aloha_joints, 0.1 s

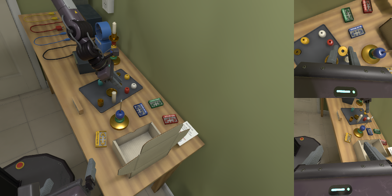R joints -14 46 3 105 -76 10 162, 354 -191 211, 10 82 -57, 91 16 38, 110. L joints 69 53 -117 98 -10 -34 -75, 536 223 125, 61 -9 -79, -15 -99 0, 27. Torso joints 930. Base. Camera 434 -366 713, 27 61 -74, 96 -22 17
[1.210, 0.931, -2.034, 1.713, -0.168, -0.590, -1.308, 0.24, -0.249, 0.810, 0.051, 1.829, -1.325, 0.177, 2.831, 1.00, 0.930, 0.000, 0.000, 0.000]

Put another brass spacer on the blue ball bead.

[1.238, 0.911, -1.984, 1.823, -0.277, -0.684, -1.253, 0.20, -0.250, 0.810, 0.051, 1.829, -1.325, 0.177, 2.831, 1.00, 0.930, 0.000, 0.000, 0.000]
